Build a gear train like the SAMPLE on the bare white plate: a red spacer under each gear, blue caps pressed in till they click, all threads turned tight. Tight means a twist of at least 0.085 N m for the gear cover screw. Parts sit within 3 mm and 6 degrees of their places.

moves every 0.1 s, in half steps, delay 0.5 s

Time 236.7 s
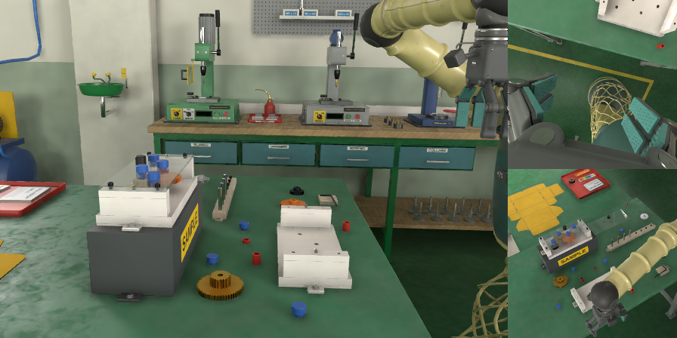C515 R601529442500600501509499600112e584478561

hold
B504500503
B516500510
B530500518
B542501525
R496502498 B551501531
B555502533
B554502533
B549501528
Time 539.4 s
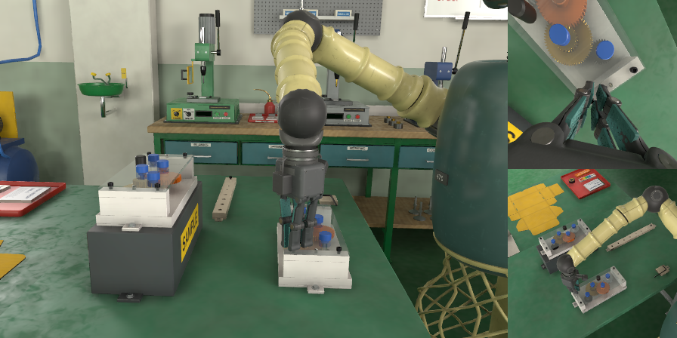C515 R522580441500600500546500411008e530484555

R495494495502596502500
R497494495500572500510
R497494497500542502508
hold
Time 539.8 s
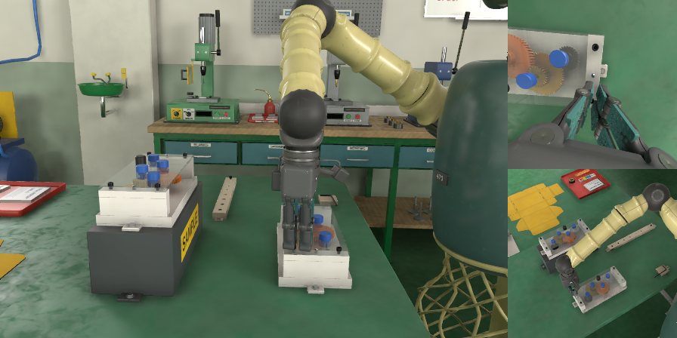C515 R522580439501600500465501406008e536474548

R500500500500502500500
hold
R500500500
hold
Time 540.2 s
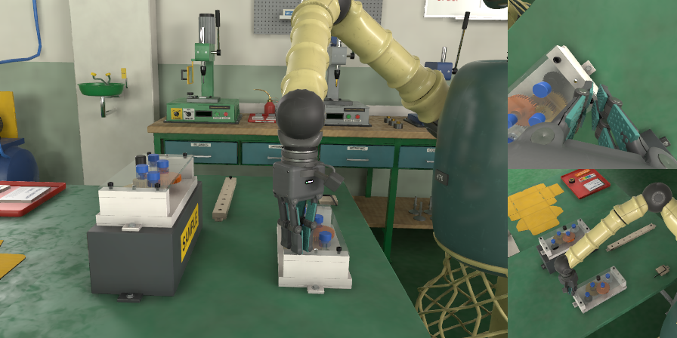C515 R521579438500600500414500449018e545465541

hold
hold
R502500500500474500500
R505500503500444500500
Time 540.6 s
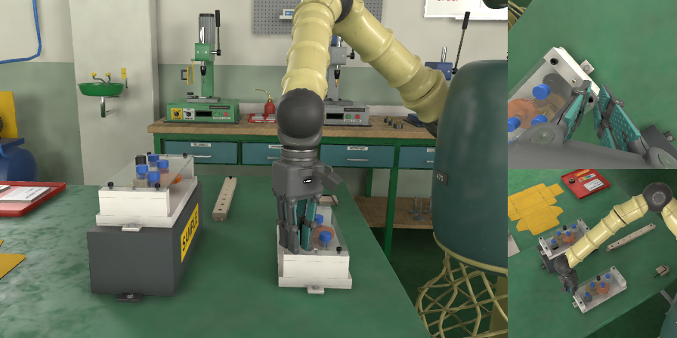C515 R521580438500600500414501450016e545465541

R505500507500418500500e472528526
R505500507500398500500
R505502507500390500500
R502502509500390500500
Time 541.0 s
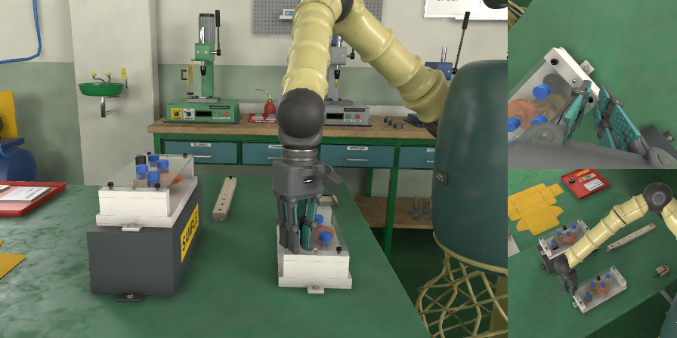C515 R521579438500600500415500447016e545465541

R500502508500392500500
R498502508500394500500
R496502507500394500500
R494500507500394500500
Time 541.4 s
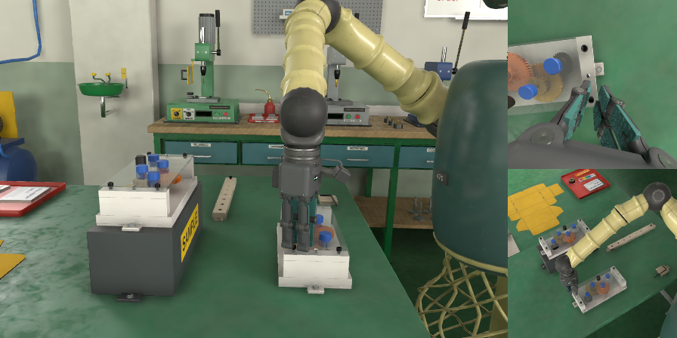C515 R522579439500600500467501406016e539471546

R495500505500396500500
R495500503500398500500
R493502503500398500500
R491502502500398500500
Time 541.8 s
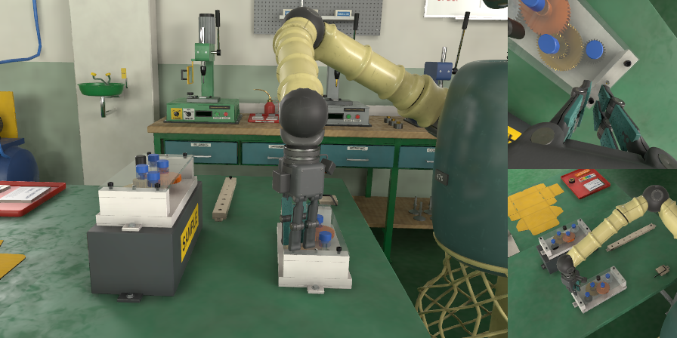C515 R522580441500600501548500412016e531482554

R492500498500398500500
R495500497500400500500
R495500497500400500500
R495502497500398500500
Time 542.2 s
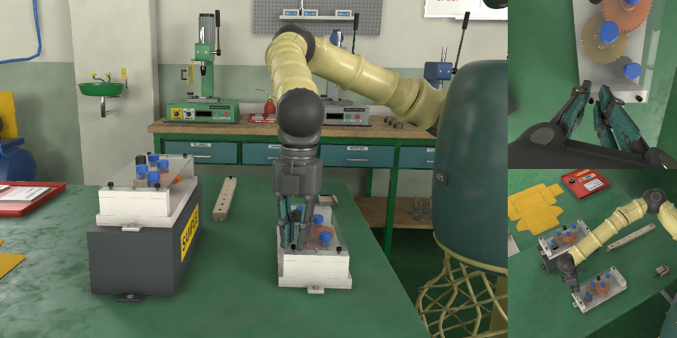C515 R521579442500600501596500473016e525492558

R495502495500398500500
R495502493500398500500
R498500491500400500500
R500500492500400500500
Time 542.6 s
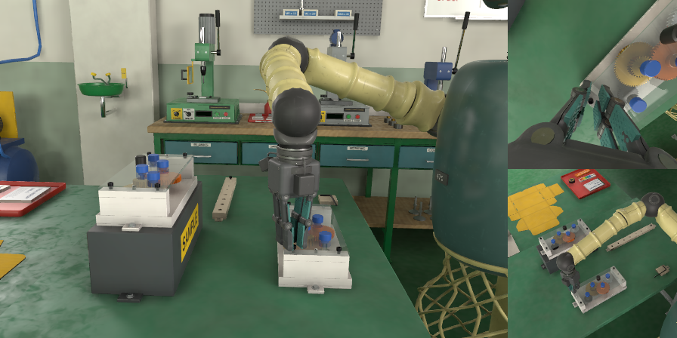C515 R519580442500600501587500549016e522501560

R502500492500398500500
R504502493500398500500
R504500493500400500500
R506500493500406500500
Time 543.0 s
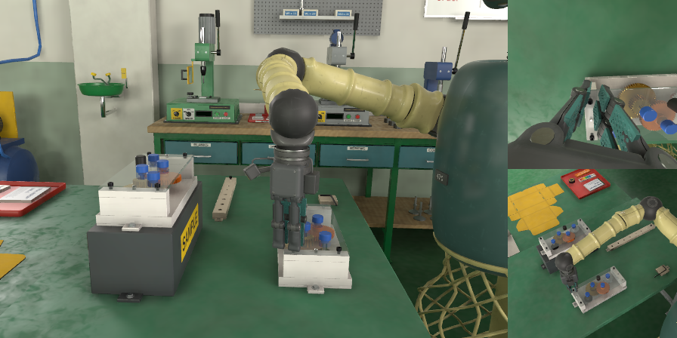C515 R518580441500600501527499596016e520508560

R507500495500422500500
R505500497500446500484
R502500498500476500500
hold
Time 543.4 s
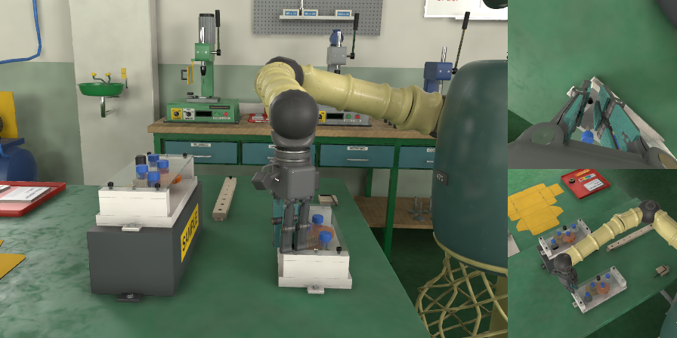C515 R518580439500600501451500587016e518513559

R500500500500500500500
R500500500500512500500
R498500502500536500500
R497500503500562500500
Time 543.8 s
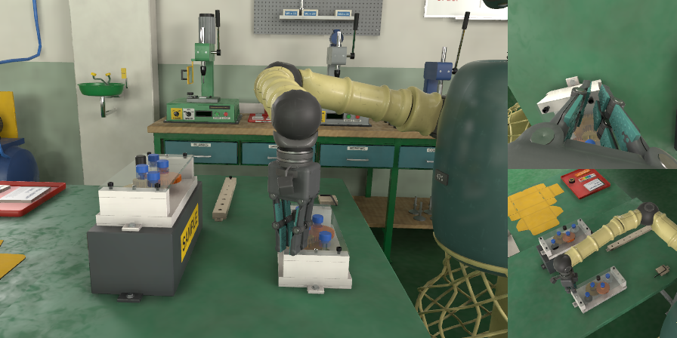C515 R519580438500600501415500552012e518517558

R495500505500586500500e503486507
R496500507500598500500
R496500507502600500500
R498500508502600500500
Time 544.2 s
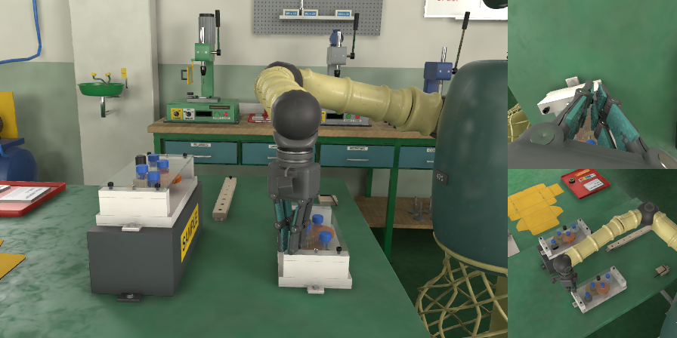C515 R519580438500600501419500558008e518517558

R498500510502600500500
R500498510502602500500
R502498509502602500500
R502498509502600500500e507474504
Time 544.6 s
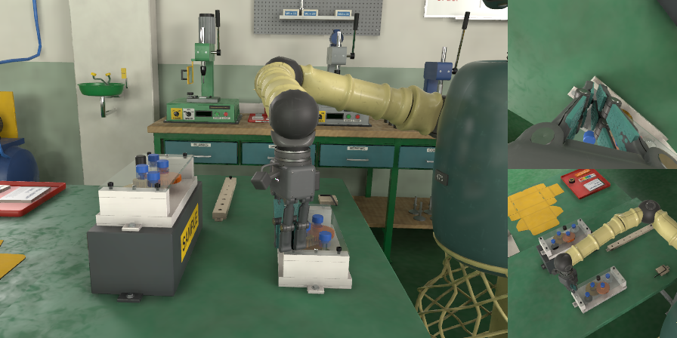C515 R518580439501600500472500596008e518513559

R504498509502600500500
R505498507502602500500
R507498506502602500500
R507498506502602500500
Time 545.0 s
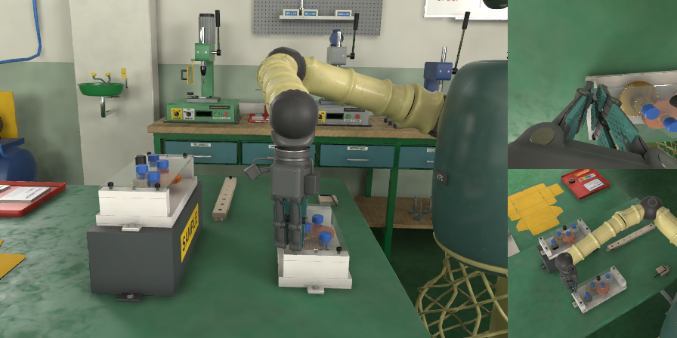C515 R518580441500600500548500588008e520507560

R507498504502602500500
R508498502502600500500
R508498502502600500500
R506496499502604500500
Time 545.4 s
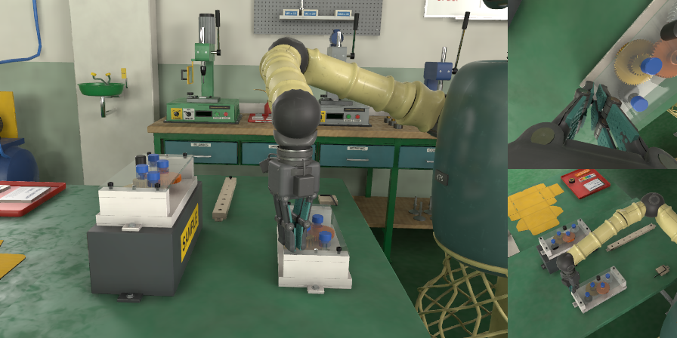C515 R520580442500600500598500520008e523499560

R507496497502606500500
R505496497500606500500
R503496495500606500500
R501496494502608500500
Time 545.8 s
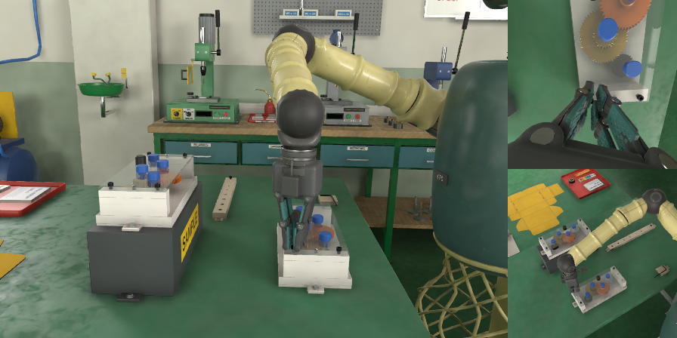C515 R521580442500600500588500453008e525492558

R501496494502610500500
R499496494500612500500
R497496493500610500500
R497496495502594500500e541452462
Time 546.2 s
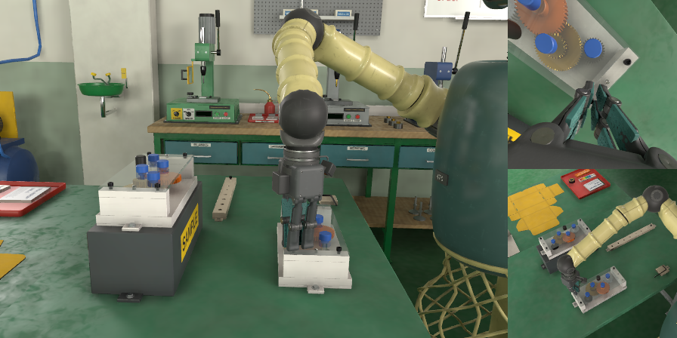C515 R522580441500600500527500404008e530483554

R497494497502572500510
R498494500502542502508
hold
R500500500500502500500
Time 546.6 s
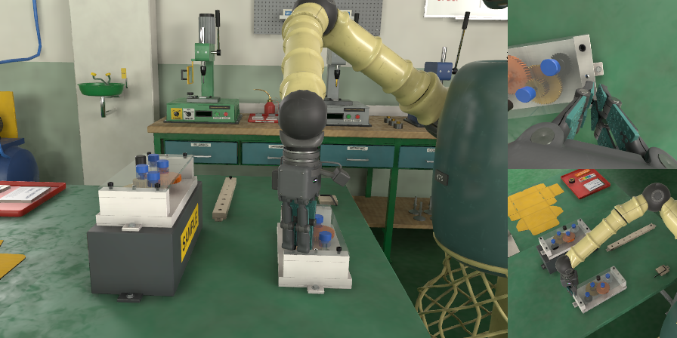C515 R522580439501600500437500422008e539471546

R498502498500500500500
hold
hold
hold
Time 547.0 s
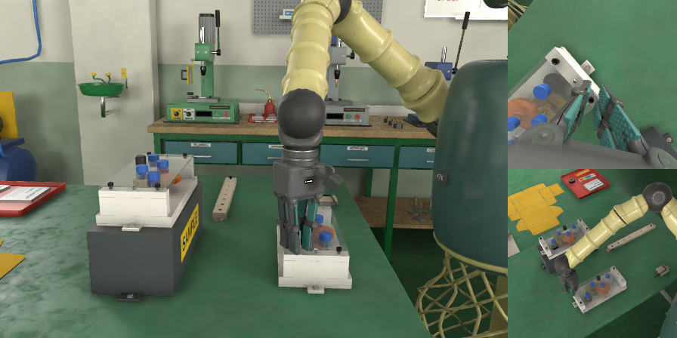C515 R521580438500600500414500449016e544465542

hold
R502500500500474500500
R505500503500444500500
R505500507500418500500
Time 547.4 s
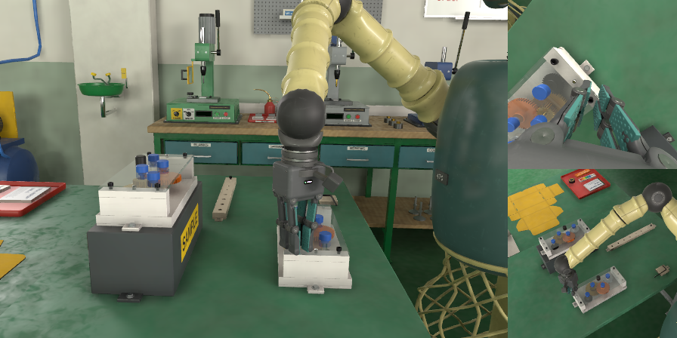C515 R521580438500600500414500449016e544465541

R505500507500398500500
R505502507500390500500
R502502509500390500500
R500500508500392500500
R498500508500394500500
